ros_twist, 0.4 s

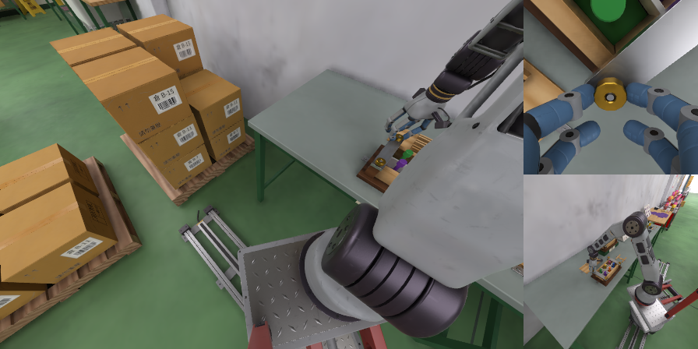R 641 -382 96, 12 -2 -99, 12 99 0, 23, tips 18 -19 147, 18 20 147, -18 19 146, -18 -18 147. Base. Camera 292 175 519, 54 -12 -83, -21 -98 0

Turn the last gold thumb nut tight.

twist: {linear: {x: -0.002, y: -0.007, z: 0.001}, angular: {x: 0.00, y: 0.00, z: -0.38}}
gripper: {position: 0.006}
thumb: {thumb_x: 0.000, thumb_y: 0.050, thumb_z: -0.025}
index: {index_x: 0.000, index_y: -0.061, index_z: -0.035}
middle: {middle_x: 0.000, middle_y: -0.061, middle_z: -0.035}
ring: {ring_x: 0.000, ring_y: 0.068, ring_z: -0.036}
cmd_vel: {linear: {x: 0.000, y: 0.000}, angular: {z: 0.000}}
